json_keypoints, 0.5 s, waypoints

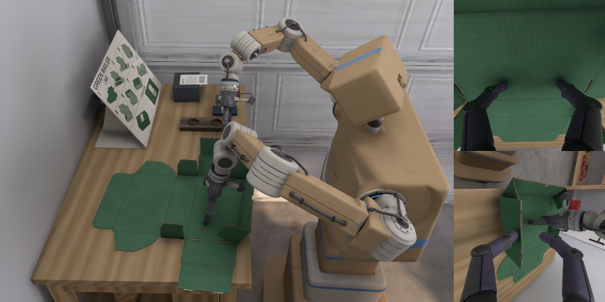R 427 -143 982, 2 64 -76, 3 76 65, 36, tips 0 -28 146, 0 25 146. L 468 27 837, 22 -1 -98, 3 100 0, 85, tips 0 55 146, 0 -46 145. Base. Camera 362 853 1825, 5 -74 -67, -100 -7 1
{"right": {"points": [424.1, -220.3, 1073.2, 426.1, -164.4, 963.4, 427.9, -121.5, 999.7], "thumb": [0.0, -27.7, 145.8], "index": [0.0, 25.0, 145.8]}, "left": {"points": [441.4, 28.2, 954.5, 469.0, 79.4, 837.2, 466.4, -25.2, 837.6], "thumb": [0.0, 55.4, 145.6], "index": [0.0, -45.9, 145.0]}, "base": [0.0, 0.0, 0.000]}

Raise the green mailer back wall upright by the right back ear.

{"right": {"points": [504.9, -192.3, 1083.8, 512.3, -171.4, 962.9, 513.1, -122.4, 983.1], "thumb": [0.0, -26.0, 146.6], "index": [0.0, 25.0, 146.7]}, "left": {"points": [441.0, 27.8, 945.0, 468.1, 78.7, 827.6, 465.0, -25.5, 828.0], "thumb": [0.0, 49.9, 146.2], "index": [0.0, -50.1, 146.3]}, "base": [0.0, 0.1, 0.000]}
